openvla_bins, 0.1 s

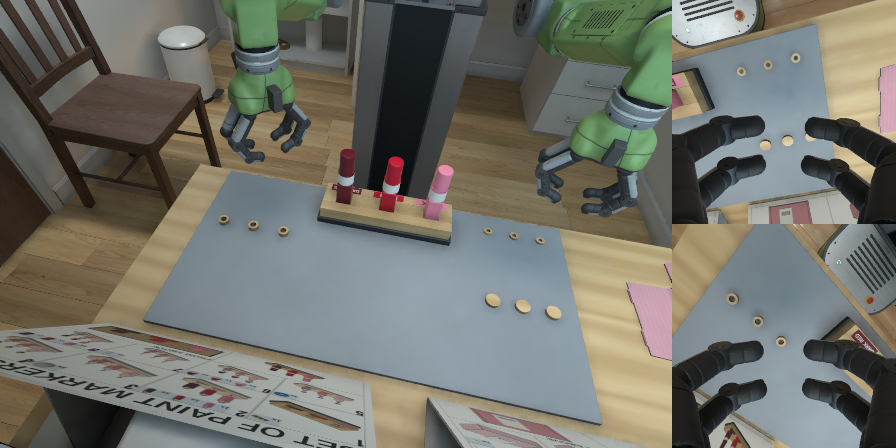R -113 -123 646, -4 66 75, 83 -39 39, 30, tips 19 -23 131, 18 23 131, -18 23 131, -18 -23 131. L 360 -37 596, -4 65 76, 89 36 -26, 30, tips 18 23 131, 18 -23 131, -18 -23 131, -18 23 131. Base. Camera 1326, 4 -65 -76

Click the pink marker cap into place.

done
